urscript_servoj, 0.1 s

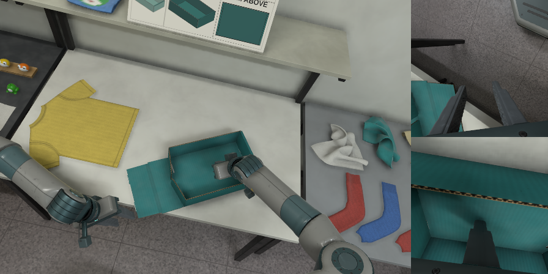R joints 97 48 -116 98 -99 39 18, 718 -247 779, 41 30 -86, -60 80 -1, 0. L joints 70 30 -94 138 -134 78 -34, 430 -2 750, 27 -37 -89, -52 72 -46, 50. Torso joints 590. Base. Camera 194 -204 1745, 54 3 -84, 28 -95 14
servoj([1.6859, 0.8386, -2.0240, 1.7129, -1.7234, 0.6809, 0.3155]) # right
rq_move(255) # right
servoj([1.2284, 0.5172, -1.6442, 2.4086, -2.3423, 1.3558, -0.5906]) # left
rq_move(156) # left
set_torso([0.590])
set_base([0.000, 0.000, 0.0000])

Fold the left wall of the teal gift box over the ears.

servoj([1.6811, 0.8355, -2.0257, 1.7084, -1.7182, 0.6808, 0.3115]) # right
servoj([1.2003, 0.5084, -1.6598, 2.3733, -2.3763, 1.3367, -0.6059]) # left
set_base([0.000, 0.000, 0.0001])
